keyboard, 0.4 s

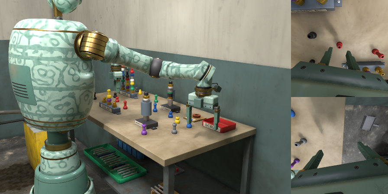R 226 404 1121, 0 100 0, 76 0 -65, 110. L -182 419 1790, 0 100 0, 34 0 -94, 44. Base. Camera 1347, 0 25 97, 100 1 0

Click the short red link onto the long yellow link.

L> d1 f25 w1
